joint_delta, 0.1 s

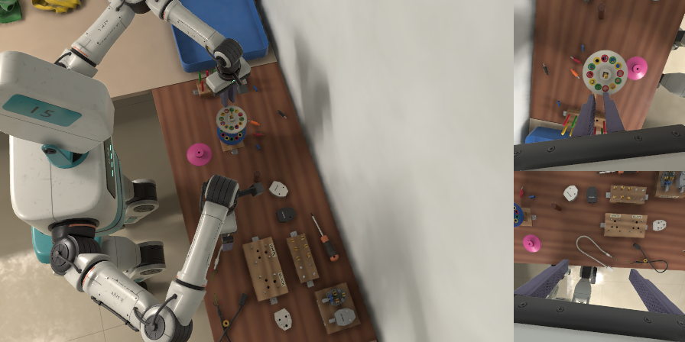R joints 119 45 -92 104 -65 103 -119, 410 -201 311, 0 0 -100, 0 -100 0, 128. L joints 115 40 -113 92 -71 84 -17, 496 220 198, 0 0 -100, -90 -45 0, 17. Torso joints 291. Base. Camera 366 -513 1514, 12 34 -93, 98 -19 6

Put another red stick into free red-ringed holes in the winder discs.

L520585484557481509549500 B500500500
